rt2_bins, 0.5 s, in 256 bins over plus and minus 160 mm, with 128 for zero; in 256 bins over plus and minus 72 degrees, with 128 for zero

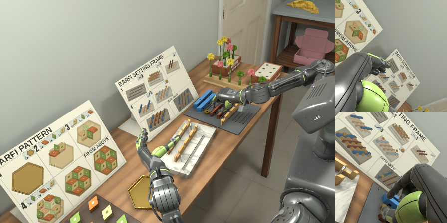R 463 -317 108, 44 -10 -89, 89 -6 45, 6, tips 15 31 124, 15 62 126, 6 43 74, -10 41 66, -21 39 60. L 482 130 293, 8 -99 11, -99 -7 9, 96, tips 15 12 123, 21 -106 124, 4 -106 125, -13 -107 122, -28 -104 102. Base. Camera 68 756 932, 42 -69 -59, -88 -48 -7

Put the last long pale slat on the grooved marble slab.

0 110 69 124 132 154 124 238 128 128 128 128 128 128 128 128 128 128 128 128 128 128 128 128 128 128 128 128 128 0 128 128 128 128 128 128 128 128 128 128 128 128 128 128 128 128 128 128
